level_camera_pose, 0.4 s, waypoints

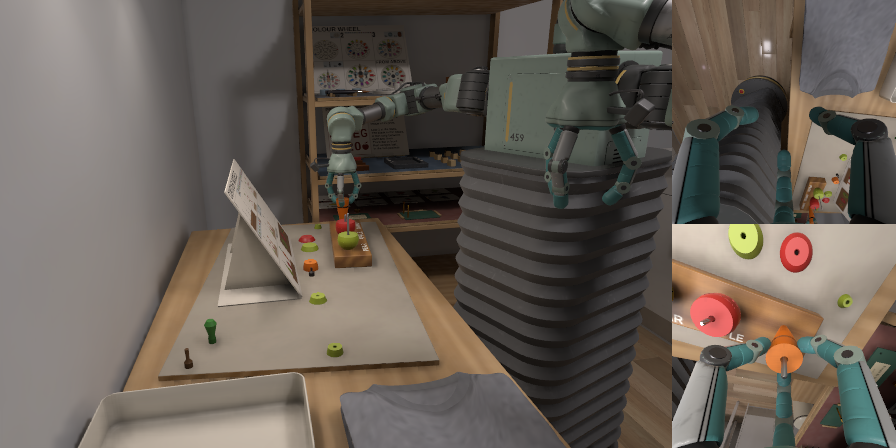R 11 375 1420, 0 100 0, 12 0 99, 35, tips 0 -25 146, 22 13 147, -22 13 147. L 328 165 633, 0 100 0, -77 0 -64, 66, tips 0 41 146, 36 -21 146, -35 -20 146. Base. Camera 1306, -1 30 95, 100 3 0
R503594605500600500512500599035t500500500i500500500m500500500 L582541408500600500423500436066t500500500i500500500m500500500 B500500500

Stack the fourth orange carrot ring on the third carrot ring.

R503595605500600500512500599040t500497500i503502500m497502500 B500500501
